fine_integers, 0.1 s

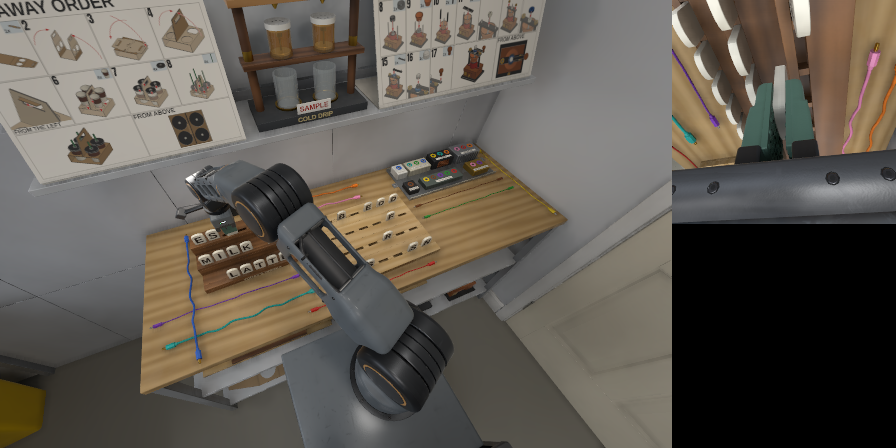R 594 249 158, 5 0 -100, 100 1 5, 7. Base. Camera 9 138 804, 57 -24 -79, -38 -92 0
59417,24862,15768,21786,22113,524,729,0,0,0

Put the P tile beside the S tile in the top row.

59936,26387,15655,21786,22126,599,29,4,0,-4
